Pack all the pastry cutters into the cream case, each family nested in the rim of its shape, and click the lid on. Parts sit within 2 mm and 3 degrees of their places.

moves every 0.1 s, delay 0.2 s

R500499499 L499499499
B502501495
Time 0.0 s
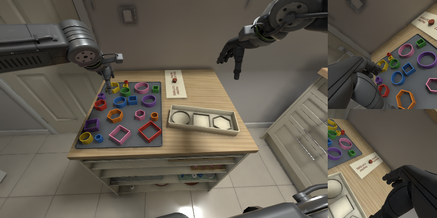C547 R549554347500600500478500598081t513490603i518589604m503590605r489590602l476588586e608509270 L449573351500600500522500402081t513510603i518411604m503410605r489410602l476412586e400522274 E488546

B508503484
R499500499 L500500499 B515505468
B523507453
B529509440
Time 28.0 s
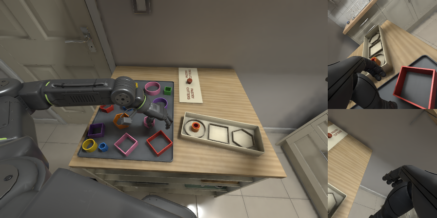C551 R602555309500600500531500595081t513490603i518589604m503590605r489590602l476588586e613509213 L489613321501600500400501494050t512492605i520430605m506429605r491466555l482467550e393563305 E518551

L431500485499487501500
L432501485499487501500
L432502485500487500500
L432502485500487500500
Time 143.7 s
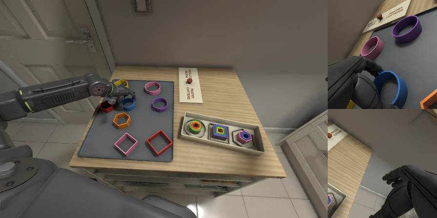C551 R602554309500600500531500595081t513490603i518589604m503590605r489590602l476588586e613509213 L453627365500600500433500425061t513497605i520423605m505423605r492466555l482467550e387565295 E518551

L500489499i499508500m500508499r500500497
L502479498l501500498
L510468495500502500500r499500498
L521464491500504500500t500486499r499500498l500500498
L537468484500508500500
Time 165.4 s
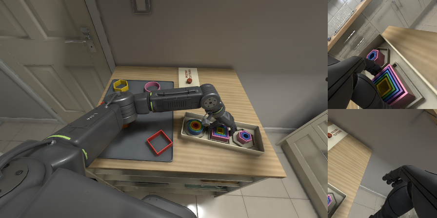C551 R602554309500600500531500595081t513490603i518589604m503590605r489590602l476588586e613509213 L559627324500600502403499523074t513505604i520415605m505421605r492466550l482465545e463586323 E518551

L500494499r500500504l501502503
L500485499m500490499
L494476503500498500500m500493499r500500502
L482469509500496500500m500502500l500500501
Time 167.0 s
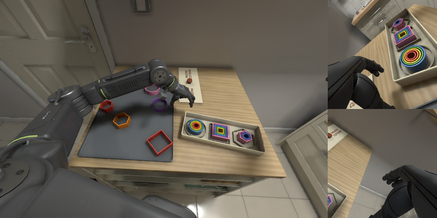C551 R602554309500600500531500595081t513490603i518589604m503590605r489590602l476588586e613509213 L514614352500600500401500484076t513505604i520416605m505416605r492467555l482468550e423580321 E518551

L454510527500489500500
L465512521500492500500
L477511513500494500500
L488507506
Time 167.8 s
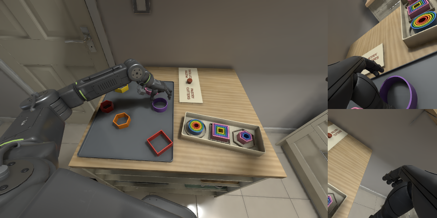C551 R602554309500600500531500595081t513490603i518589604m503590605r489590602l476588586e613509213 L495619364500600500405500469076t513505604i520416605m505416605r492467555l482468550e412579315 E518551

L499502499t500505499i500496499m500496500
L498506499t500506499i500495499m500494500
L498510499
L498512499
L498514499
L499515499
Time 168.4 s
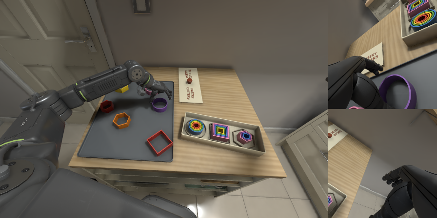C551 R602554309500600500531500595081t513490603i518589604m503590605r489590602l476588586e613509213 L494621364500600500405500469081t513511603i520411604m505410605r492467555l482468550e412580315 E518551

L499513499
L500510499
L499507499
hold
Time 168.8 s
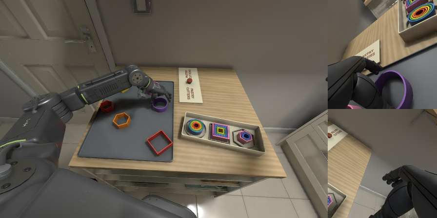C551 R602554309500600500531500595081t513490603i518589604m503590605r489590602l476588586e613509213 L494626364500600500405500469081t513511603i520411604m505410605r492467555l482468550e412582314 E518551

hold
hold
L500499499
hold
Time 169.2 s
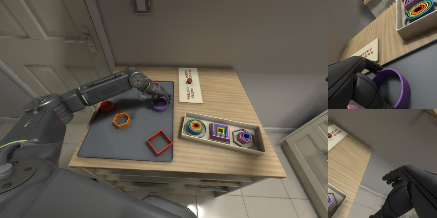C551 R602554309500600500531500595081t513490603i518589604m503590605r489590602l476588586e613509213 L494627364500600500405500469081t513511603i520411604m505410605r492467555l482468550e412582314 E518551

Lt500495501i500508501m500506500
hold
Lt500494501i500506500m500506500
Lt500493500i500505500m500506500
Lt500496500i500503500m500506500
Lt500500501i500501500m500506500
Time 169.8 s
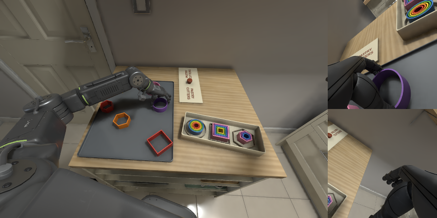C551 R602554309500600500531500595081t513490603i518589604m503590605r489590602l476588586e613509213 L494627364500600500405500469073t513504604i520419605m505418605r492467555l482468550e412582314 E518551

Lt500495501i500503500m500502500
Lt500488501i499505501m500503500r500500499l500499499
Lt500482501i499507501m500506500r500500497l500500498
Lt500483501i499508501m500507500l501500498
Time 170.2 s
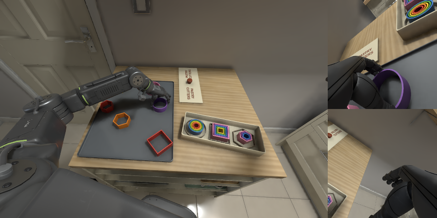C551 R602554309500600500531500595081t513490603i518589604m503590605r489590602l476588586e613509213 L494627364500600500405500469071t513503605i520420605m505420605r492467555l482467549e412582314 E518551

L500494499r500500497l501500498
L500484499l501499498
L503472496r500500498l500500498
L509463490500499500500
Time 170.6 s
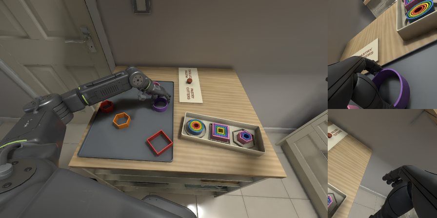C551 R602554309500600500531500595081t513490603i518589604m503590605r489590602l476588586e613509213 L494625364500600500405500469069t512501605i520420605m505420605r492467552l483467547e412582314 E518551

L521462481500498500500r500500498l500500498
L534469470500497500500
L545479461500496500500
L551487456500495500500r500499498l500499499
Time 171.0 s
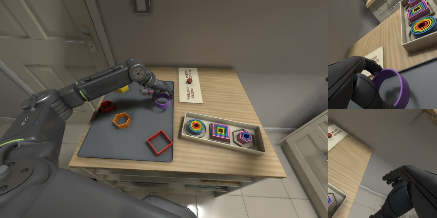C551 R602554309500600500531500595081t513490603i518589604m503590605r489590602l476588586e613509213 L500614359500600500406500467069t512501605i520420605m505420605r492467550l482467544e413579317 E518551

L552493455500495500500
L552497454500495500500
L551501455500495500500
L548504457500495499500r499499499l500499499
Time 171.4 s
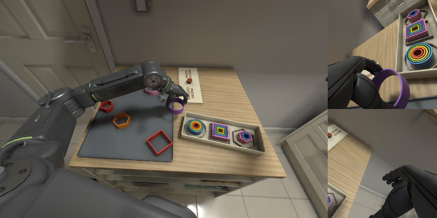C551 R602554309500600500531500595081t513490603i518589604m503590605r489590602l476588586e613509213 L517611345499600500408499462069t512501605i520420605m505420605r492466548l482466544e424581321 E518551

L541508463500496499500
L531512471500497499500
L520511481
hold
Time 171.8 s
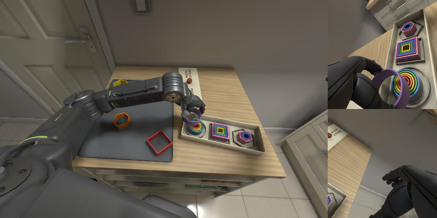C551 R602554309500600500531500595081t513490603i518589604m503590605r489590602l476588586e613509213 L531613333500600500410500457069t512501605i520420605m505420605r491465547l482465543e437586323 E518551

L503502496
hold
hold
L499502499e500498501
L500505498e498496502
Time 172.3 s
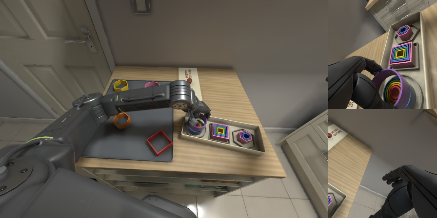C551 R602554309500600500531500595081t513490603i518589604m503590605r489590602l476588586e613509213 L534615330500600500410500457069t512501605i520420605m505420605r491465547l482465543e439588322 E518551

L500507498499500499500e498495502
L500508499e497497501
L499510499e498499500
L499512499
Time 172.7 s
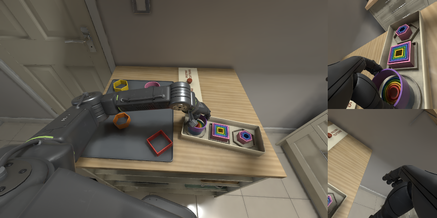C551 R602554309500600500531500595081t513490603i518589604m503590605r489590602l476588586e613509213 L534617330501600499410500457069t512501605i520420605m505420605r491465547l482465543e438587323 E518551

L499513499
L499515499
L500515499
L500514499
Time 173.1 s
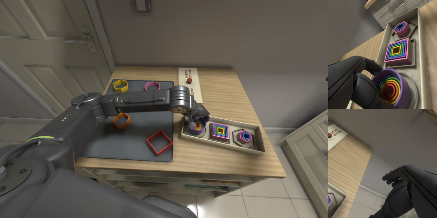C551 R602554309500600500531500595081t513490603i518589604m503590605r489590602l476588586e613509213 L534622330501600499410500457069t512501605i520420605m505420605r491465547l482465543e438588322 E518551

L499511499
L499507499
hold
hold
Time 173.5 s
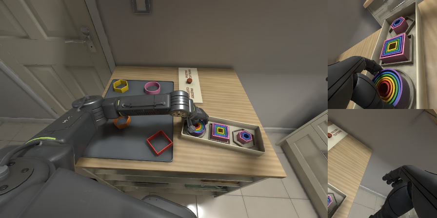C551 R602554309500600500531500595081t513490603i518589604m503590605r489590602l476588586e613509213 L534626330501600499410500457069t512501605i520420605m505420605r491465547l482465543e438590321 E518551

hold
L499501500t500492501i500504501m500504501
Lt500501500i500501500m500501500
Li500499500m500499500
Lt500501500i500498500m500498500
L499500499t500501500i500498500m500498500
Lt500502500i500497500m500497500
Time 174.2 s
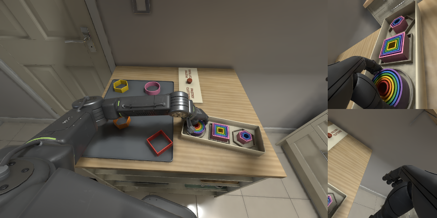C551 R602554309500600500531500595081t513490603i518589604m503590605r489590602l476588586e613509213 L534626330501600499410500457074t512504604i520418605m505418605r491465547l482465543e438590321 E518551

Lt500505499i499497500m500494500r500501503l500501503
Li499497500
Li500497500m500497500r500501506l500501505
Ll500500503
Ll500500502
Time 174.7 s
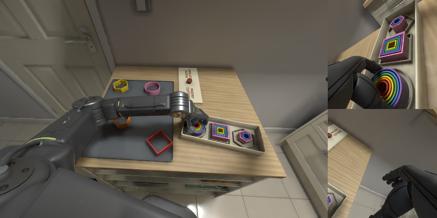C551 R602554309500600500531500595081t513490603i518589604m503590605r489590602l476588586e613509213 L534626330501600499410500457081t512508604i520414605m505412605r491466550l482466545e438590321 E518551

Lr500500502l500500501
L499496499r500500502
L499490499l501500501
L499484500
L499479500
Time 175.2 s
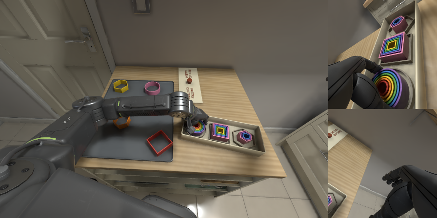C551 R602554309500600500531500595081t513490603i518589604m503590605r489590602l476588586e613509213 L534625330501600499410500457081t512509603i520413605m505412605r491466555l482466549e438590321 E518551

L499481499l500501501
hold
L499494499
hold
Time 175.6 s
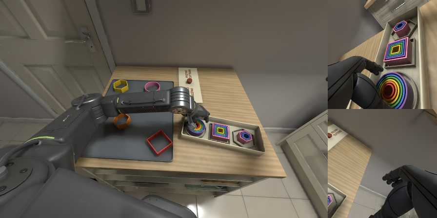C551 R602554309500600500531500595081t513490603i518589604m503590605r489590602l476588586e613509213 L534620330501600499410500457081t512509603i520413605m505412605r491466555l482467550e438587322 E518551

hold
hold
L495497501t501493501i500504500m500505500
L487492503500501500500i500504500
L474488507t500495501i500503500m500505500
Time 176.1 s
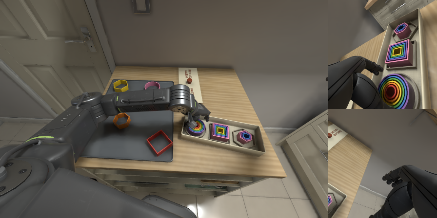C551 R602554309500600500531500595081t513490603i518589604m503590605r489590602l476588586e613509213 L534619330501600499410500457081t512509603i520413605m505412605r491466555l482467550e438587323 E518551

L459486511500502500500i500499499m500504500
L446488514500503500500i500497498
L437490517500504500500m500501500
L432493519500505500500t500496500i500494498m500502500
